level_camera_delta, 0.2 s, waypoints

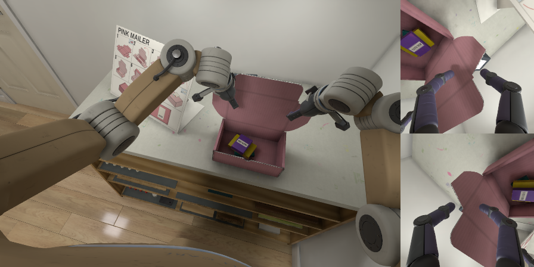R 305 432 420, 12 79 60, -79 44 -43, 47, tips 0 -32 146, 0 31 146. L 89 433 483, 26 78 56, -47 -41 78, 51, tips 0 34 146, 0 -34 147. Base. Head 16 53. Camera 652, 0 80 60, 100 0 0

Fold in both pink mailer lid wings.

R507535527501501501501t500500500i500501500 L510534527500497500497t500499500i500502501 B500500500 E499500
